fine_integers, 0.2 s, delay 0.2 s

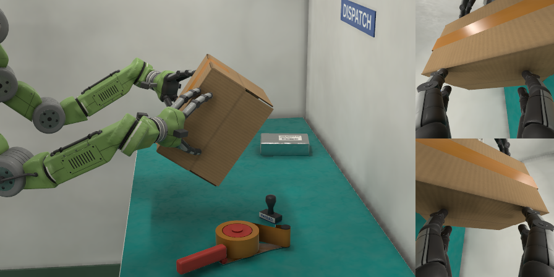R 630 -143 300, 68 71 -15, 22 -1 98, 126, tips 19 -74 147, 18 75 146, -18 74 147, -18 -74 147. L 645 90 301, 58 -80 -15, -21 2 -98, 126, tips 18 75 146, 18 -74 146, -18 -74 147, -18 74 147. Base. Camera 467 -1619 765, 12 94 -32, 99 -14 -2
63046,-14265,30030,9485,19004,17479,12610,1884,-7426,14654,1842,7491,14588,-1842,7394,14673,-1842,-7403,14671,64521,9013,30063,-8329,20087,-18234,12610,1848,7482,14627,1842,-7447,14645,-1842,-7366,14696,-1842,7446,14707,0,0,0

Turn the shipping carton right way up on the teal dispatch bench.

62178,-13748,29174,5474,18620,18765,11814,1997,-7220,14729,1842,7214,14738,-1842,7407,14716,-1842,-7424,14713,63583,8656,29240,-4294,19386,-19575,11809,1951,6929,14822,1842,-7331,14677,-1842,-7449,14712,-1842,7441,14711,2,-5,-2
